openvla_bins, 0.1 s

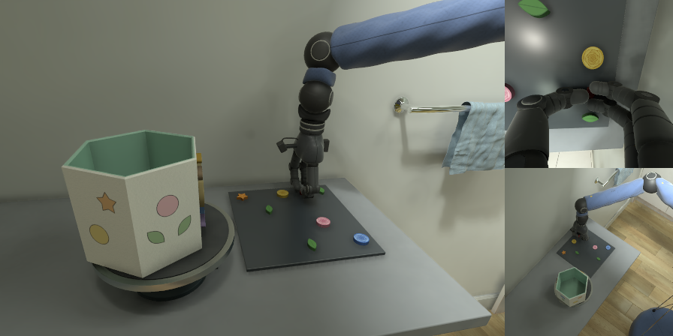R 140 65 805, -3 88 47, -15 -47 87, 0, tips 0 -12 158, 15 10 161, -15 8 159. Camera 408, 2 -91 -42

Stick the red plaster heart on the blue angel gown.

128 126 127 128 128 128 0 128 128 128 128 127 128 128 128 128
